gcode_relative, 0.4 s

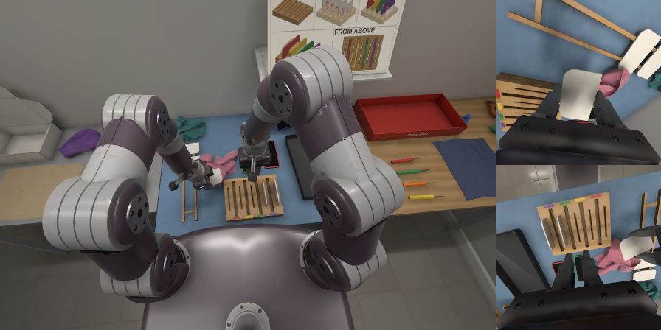R 364 -39 995, 1 1 -100, -7 100 1, 19. L 390 133 896, 27 -16 -95, 93 28 22, 59. Base. Head -3 60. Camera 6 -2 1666, 50 -3 -87, -5 -100 0

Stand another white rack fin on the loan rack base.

T1 G91 G1 X0.4 Y2.5 Z5.0
T2 G91 G1 X-9.9 Y-17.4 Z4.5 A-10.4 B10.4 C5.3 S47.8
